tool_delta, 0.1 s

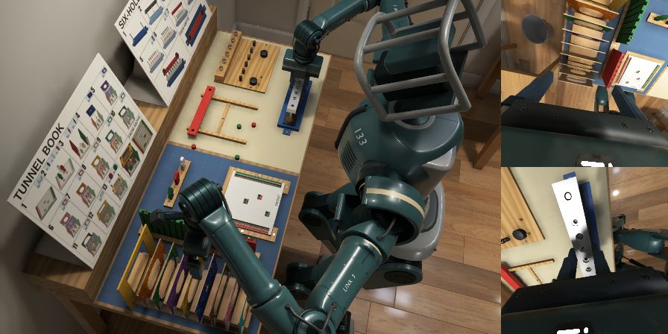R 195 1175 1054, -1 100 -1, 96 0 -27, 28. L -54 984 426, 1 100 0, 26 0 97, 110. Base. Camera 2067, 3 84 54, 100 -4 0

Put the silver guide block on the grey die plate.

R502498499500500500473 L500500500 B500500500
